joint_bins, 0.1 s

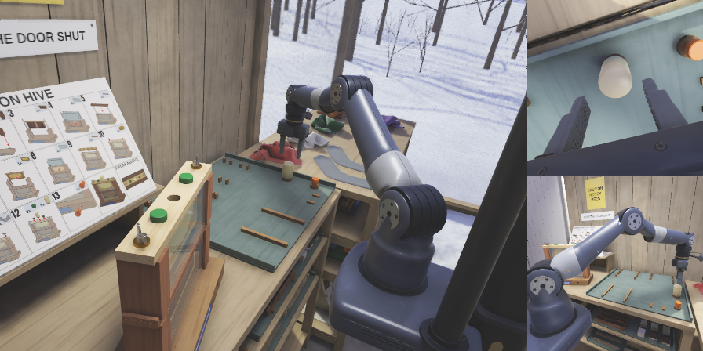R joints 44 65 35 0 80 46, 520 -449 122, 0 0 -100, -100 0 0, 58. Torso joints 556. Base. Camera 80 783 639, 36 -83 -43, -89 -44 9

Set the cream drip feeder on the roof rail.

128 130 130 128 125 128 135 128 128 128 128
